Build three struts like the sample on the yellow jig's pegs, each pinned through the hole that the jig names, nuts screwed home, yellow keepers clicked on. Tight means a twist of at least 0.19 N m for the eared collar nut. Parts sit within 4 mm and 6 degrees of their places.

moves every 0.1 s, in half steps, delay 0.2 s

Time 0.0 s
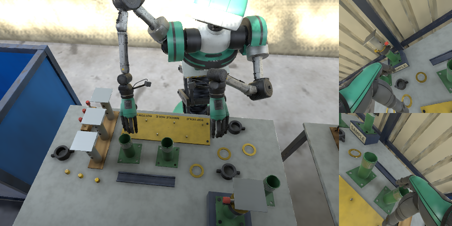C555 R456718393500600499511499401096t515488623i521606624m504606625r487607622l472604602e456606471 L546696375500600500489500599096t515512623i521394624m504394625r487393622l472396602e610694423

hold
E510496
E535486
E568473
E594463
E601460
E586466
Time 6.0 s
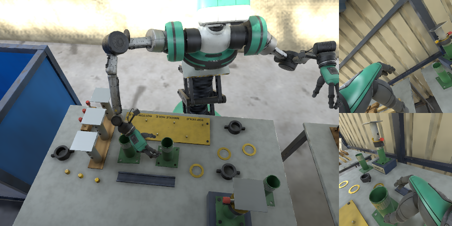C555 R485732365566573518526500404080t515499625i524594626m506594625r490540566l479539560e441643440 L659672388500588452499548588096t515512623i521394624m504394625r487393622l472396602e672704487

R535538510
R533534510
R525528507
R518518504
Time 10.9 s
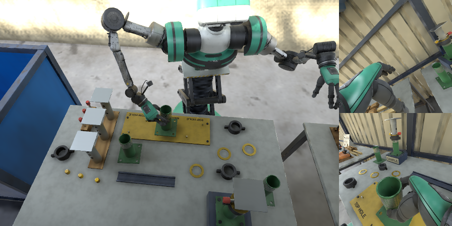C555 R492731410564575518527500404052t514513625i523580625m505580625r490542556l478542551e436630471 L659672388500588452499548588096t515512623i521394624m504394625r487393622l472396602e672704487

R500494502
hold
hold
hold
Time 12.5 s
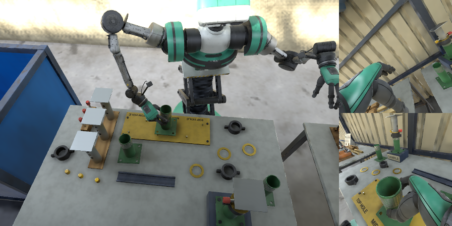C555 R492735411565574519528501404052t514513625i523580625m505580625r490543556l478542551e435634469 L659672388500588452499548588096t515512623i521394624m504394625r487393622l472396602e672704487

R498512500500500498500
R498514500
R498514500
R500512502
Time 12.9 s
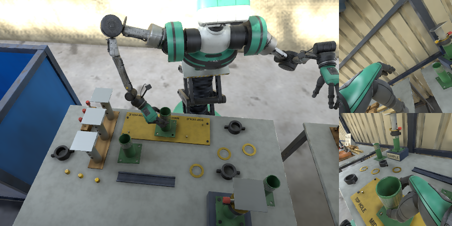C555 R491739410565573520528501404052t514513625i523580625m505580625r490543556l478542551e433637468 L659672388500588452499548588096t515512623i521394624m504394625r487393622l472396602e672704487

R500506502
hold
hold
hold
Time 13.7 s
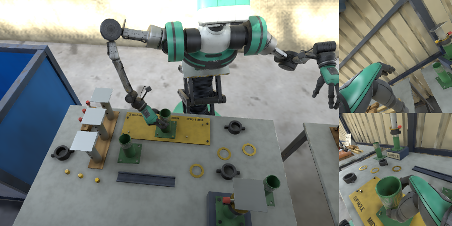C555 R491742410566573520528500404053t516512625i523581625m506580625r490543556l478542551e432640467 L659672388500588452499548588096t515512623i521394624m504394625r487393622l472396602e672704487

Rt500499500i500502500m500502500
R500502502t500498500i500502500m500502500
Rt500495499i500505500m500505500r500499501l500499501
Rt500490499i500510500m500512500r500500503
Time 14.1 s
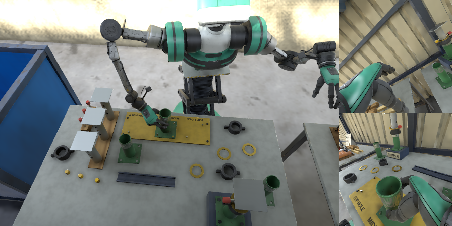C555 R492742410566573520528501404058t515510625i523583625m506583625r490543556l478542551e432640467 L659672388500588452499548588096t515512623i521394624m504394625r487393622l472396602e672704487

Rt500489500i500512500m500513500r500499504l500499504
Rt500493500i500507500m500507500r500497505
Rt500498500i500501500m500501500r500498506l501499506
Rt500501500
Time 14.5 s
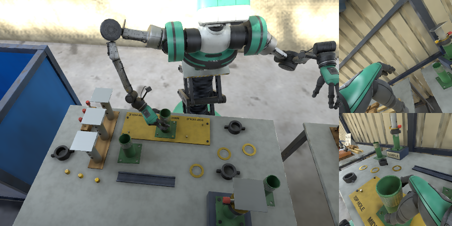C555 R491742410566573520528501404081t515499624i524595626m506595625r490541560l478540554e432640467 L659672388500588452499548588096t515512623i521394624m504394625r487393622l472396602e672704487

Rr500501503l500500503
Rr500500502l500500502
hold
hold
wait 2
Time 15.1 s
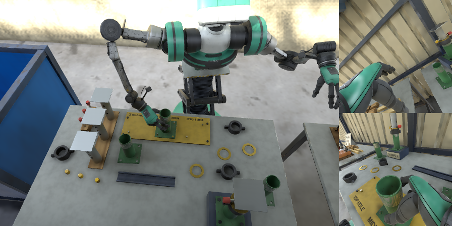C555 R491742410566573520528501404079t515500624i523594626m506594625r490540566l478539559e432640467 L659672388500588452499548588096t515512623i521394624m504394625r487393622l472396602e672704487

Lr500502500
Li501500500m501500500r500520501l501508504
Li502500500r501552487l503537506
Lm502500500r502563458l507561486
Li502500500r502544447l507556457
Lr502516459l505528452
Lr501502485l501504470
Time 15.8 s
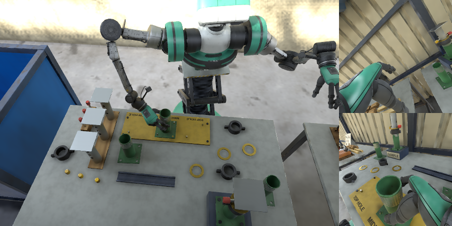C555 R491742410566573520528501404079t515500624i523594626m506594625r490540566l478539559e432640467 L659672388500588452499548588096t515512623i523395624m506394625r489454596l475447601e672704487

Lr500500498l500499493
R498496500 L498500498t500498501i500506501m500503500r500500497l500500498
R490486497 L493508487502498504500t500492501i500508501m500508500
R479472494 L489520475503498510500t500489501i500507501m500511500
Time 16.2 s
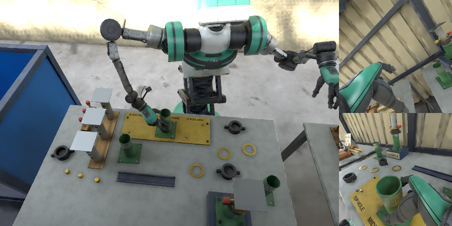C555 R491742410566573520528501404079t515500624i523594626m506594625r490540566l478539559e432640467 L659672388500588452499548588096t515512623i524395624m506394625r490460570l479461562e672704487

R461454488 L479538453508496519500t500493501i500505500m500505500
R449440484498500502500 L469552436509496525500t500496500i500504500m500505500
R447438484489502507500 L464560425511494529500t500491501i500505500m500504500r500500499l500500499
R451446486479506512500 L463564421511494531500t500499500i500501500m500502500r500499500
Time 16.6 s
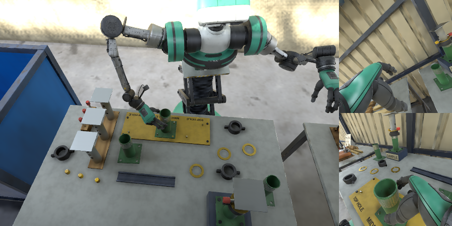C555 R486735409565573519528501404079t515500624i523594626m506594625r490540566l478539559e436631468 L656678381493589456493544590084t515502624i524404626m506403625r490460566l479461560e673702484

R459456487470508515500 L461564419511492531500e476518441
R463464488466508516500 L459566421511492529500t500503499
R465472486466510516500 L459566419511494529500
R462476482468510518500 L459566419513494532500
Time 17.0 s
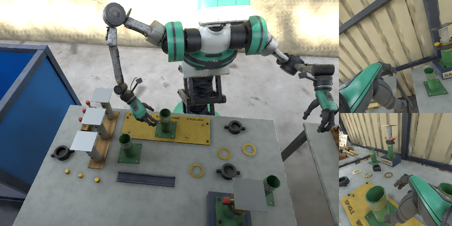C555 R476725405559581505525488404079t515500624i523594626m506594625r490540566l478539559e439625478 L648690366476590463481533592079t515500625i524406626m506406625r490459566l478461559e669705473

R461482473470510519500 L461568419513494532500r500501500
R461488467470512519500 L461568419511492531500
R465494456469512521500 L459568419511492531500
R470494446469514523500 L459566419511492529500
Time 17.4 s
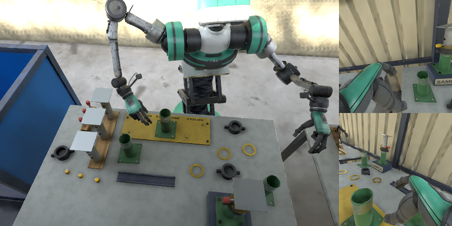C555 R468721400548586482521469407079t515500624i523594626m506594625r490540566l478539559e437629489 L639704350459586470471519594080t515500624i524406626m506405625r490460566l478461559e660709460

R485484434471514525500 L460566423511492529500
R502468428475516525500 L464562427509492527500
R520442428481516528500 L472548445506494521500
R529420437489514527500 L480532462503496510500
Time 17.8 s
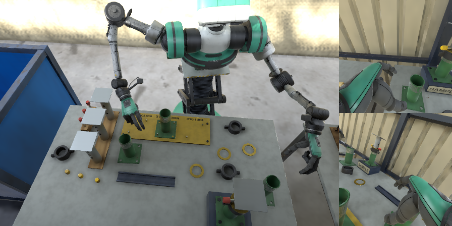C555 R462718388531586461518454413079t515500624i523594626m506594625r490540566l478539559e433643496 L630717334443578474464505593080t515500624i524406626m506405625r490460566l478461559e649711448

R532402447495512524500 L490516481
R529396455500508516500e493508477
R529394461499504508500e495494469 L500502498500500500500
R528396467500502504500e495492469
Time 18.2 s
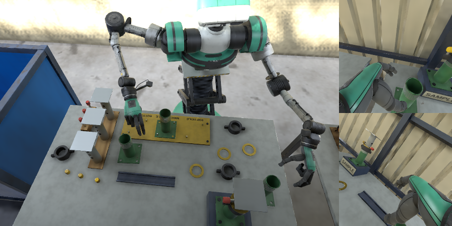C555 R467702375513588453518452414079t515500624i524593626m506594625r490540566l478539559e431652495 L627722327438574475462500593080t515500624i524406626m506405625r490460566l478461559e645710445

R523398470e493498469
R523402476
R516420482
R511446489 L500500502
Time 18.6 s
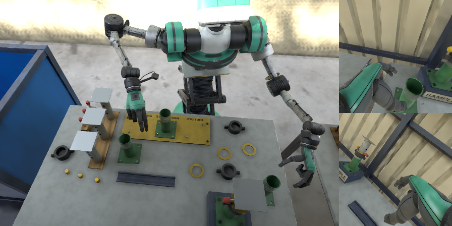C555 R472682369510588454518453414079t515500624i523593626m506594625r490540566l478539559e429651489 L627723327438574475462500593080t515500624i524406626m506405625r490460566l478461559e645710444

R505472494
R502488498
hold
hold
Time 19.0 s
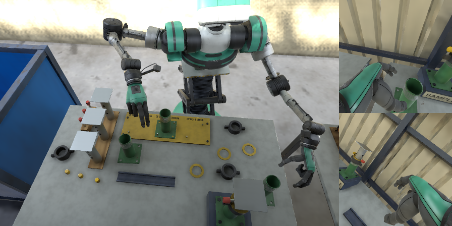C555 R475672367510588454518453414079t515500624i523593626m506594625r490540566l478539559e429652486 L627723327438574475462500593080t515500624i524406626m506405625r490460566l478461559e645710445

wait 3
R498502500
hold
hold
R500498500
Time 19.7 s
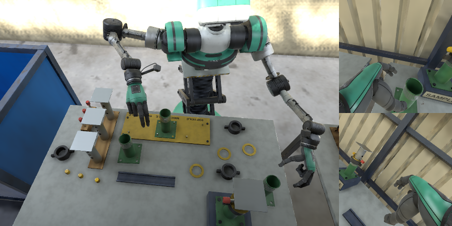C555 R474672367510588453518452414079t515500624i523593626m506594625r490540566l478539559e429652486 L627723327438574475462500593080t515500624i524406626m506405625r490460566l478461559e645710445

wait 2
L492512499
L482526496
L471546493
L463556490
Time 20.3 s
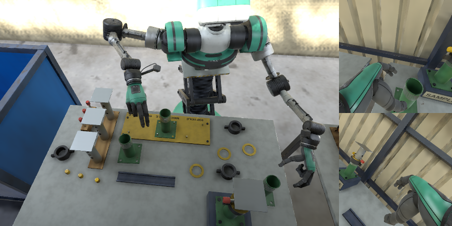C555 R474672367510588453518452414079t515500624i523593626m506594625r490540566l478539559e429652486 L626724327438574475462500593080t515500624i524406626m506405625r490460566l478461559e644711445

L461558490
L463550490
L465544488
L467540488
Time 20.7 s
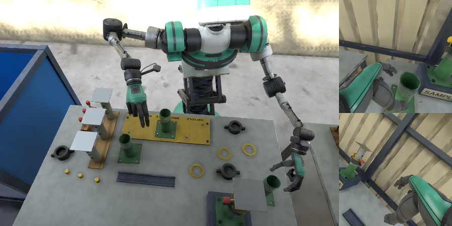C555 R474672366510588453518452414079t515500624i523593626m506594625r490540566l478539559e429652486 L619735325438574475463500593080t515500624i524406626m506405625r490460566l478461559e639713444

L471534489
L477528491
L487516494
hold
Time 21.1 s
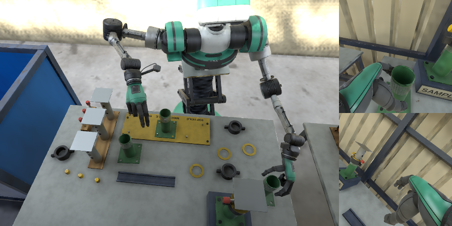C555 R474672366510588453518452414079t515500624i523593626m506594625r490540566l478539559e429652486 L612743323438574475463500593080t515500624i524406626m506405625r490460566l478461559e635714442

hold
Lt500495500i500502500m500503500
Lt500493500i500504500m500505500
Lt500493500i500504500
Lt500493500i500504500m500505500
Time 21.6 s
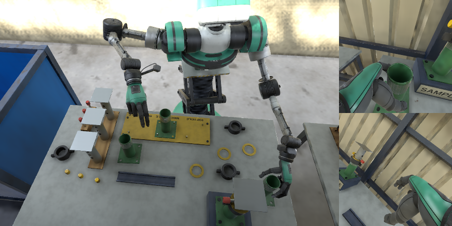C555 R474672367510588453518452414079t515500624i523593626m506594625r490540566l478539559e429652486 L611744322438574475462500593077t515498624i524407626m506407625r490460566l478461559e634714442

Lt500494500i500504500m500505500
Lt499495500i500504500m500505500
Lt499495500i500504500m500505500
Lt500496500i500505500m500505500
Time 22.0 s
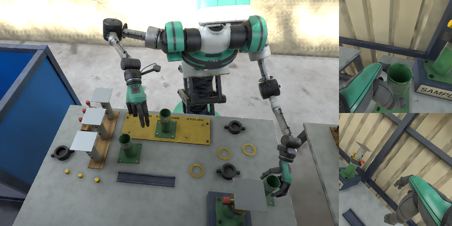C555 R474672367510588453518452414079t515500624i523593626m506594625r490540566l478539559e429652486 L611744322438574475462500593063t516490624i524412626m506413625r490460566l478461559e634714442

Lt500496500m500505500
Lt500501500i500505500m501500500
Lt500499500i500501500m500501500
Lt501484499i499507500m500508499r500499498l501499499
Lt502469494i499514498m499515496r500500497l501499498
Lt503459489i498520497m500520495l501499497
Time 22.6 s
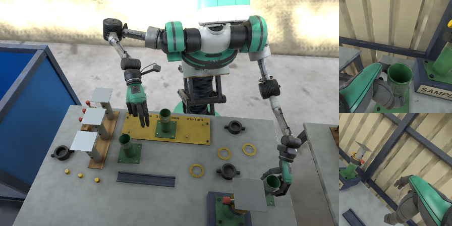C555 R474672366510588453518452414079t515500624i523593626m506594625r490540566l478539559e429652486 L611744322438574475462500593057t515488624i524417626m506416626r490460566l478461559e634714442

Lr500500497
Lt503460487i498521496m500521494r500500497l500500498
Lr500500497l500500498
Lr500500497l500500498
hold
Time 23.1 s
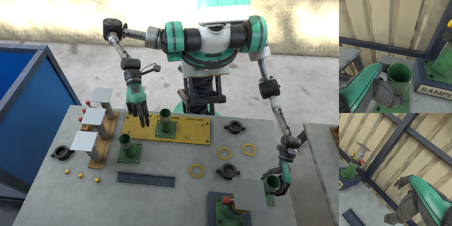C555 R474672367510588453518452414079t515500624i523593626m506594625r490540566l478539559e429652486 L611744322438574475462500593052t515485624i524419625m506418625r490460561l479460555e634714442

Lt503460488r500499497l500499498
hold
L500496500
L500482500r499499498l500499498
L502462500
L504432504
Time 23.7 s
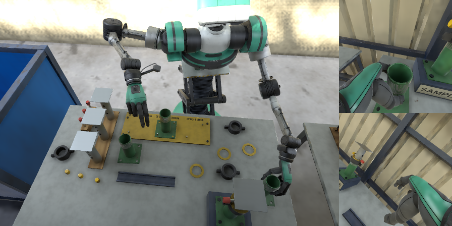C555 R474672366510588453518452414079t515500624i523593626m506594625r490540566l478539559e429652486 L611744323438575475462499593052t514485624i523419625m506418625r490459558l478459552e635714442

L507404511496502502500t507460488r500498499
L509386529498510500500
L505386543498522500500
L496394552498534500500t509460488
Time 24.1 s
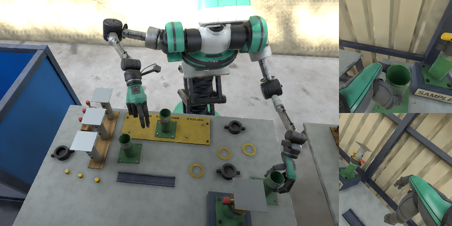C555 R474672366510588453518452414079t515500624i523593626m506594625r490540566l478539559e429652486 L612730325438574476464500593052t511485624i523419625m506418625r490457556l478458551e638713443

L487410561500540500500
L474424570500542500500
L463434578500544500500
L448450583500544500500
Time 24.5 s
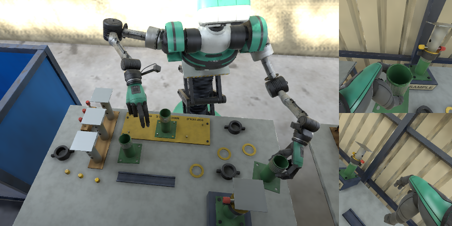C555 R475672366510588453518452414079t515500624i523593626m506594625r490540566l478539559e429652486 L610713337434575492488500599052t513485624i523419625m506418625r490457556l478458551e644710443

L440462584498544500500
L432480585500544500500t508459488
L426490584500544500500
L420502584500544500500
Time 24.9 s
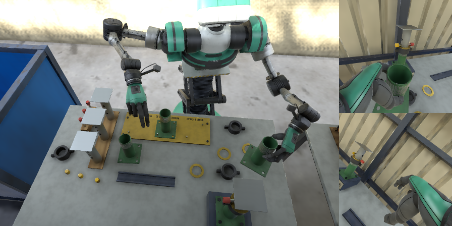C555 R474672366510588453518452414079t515500624i523593626m506594625r490540566l478539559e429652486 L598706354435576511517501598052t513485624i523419625m506418625r490457556l478458551e646711446

L416508581500544502500
L412516581500544502500
L411522578500544500500
L409528576500542500500
